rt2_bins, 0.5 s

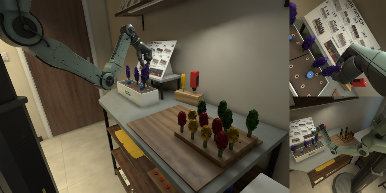R 685 -280 266, -9 -19 -98, 92 -39 -1, 15, tips 20 31 148, 21 79 150, 8 53 76, -13 51 68. Base. Camera -368 -574 446, 89 27 -35, 27 -96 -8

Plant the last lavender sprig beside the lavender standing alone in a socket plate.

0 130 127 118 128 128 128 254 128 128 128 128 128 128 128 128 128 128 128 128 128 128 128
